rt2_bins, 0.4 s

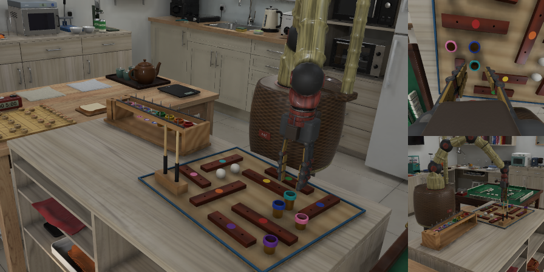R 534 387 102, 0 -1 -100, 16 -99 1, 49. Base. Camera 1350 944 607, -61 -70 -38, -76 64 5

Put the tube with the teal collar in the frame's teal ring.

0 129 128 111 128 128 128 161 128 128 128
